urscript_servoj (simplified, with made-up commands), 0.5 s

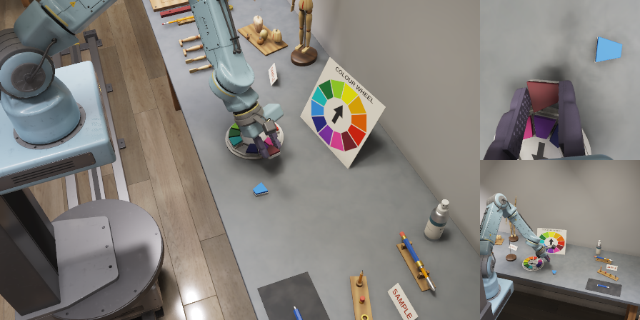R joints -15 61 -41 119 -41 -15 -69, 521 -205 723, 22 -45 -87, -90 -44 -1, 29. Torso joints 467. Camera 271 -939 1576, 16 64 -75, 95 -32 -7
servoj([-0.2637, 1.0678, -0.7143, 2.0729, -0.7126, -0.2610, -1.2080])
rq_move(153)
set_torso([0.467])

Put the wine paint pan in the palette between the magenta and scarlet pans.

servoj([-0.1976, 0.9987, -0.4560, 1.9285, -0.7154, 0.2671, -1.1442])
rq_move(170)
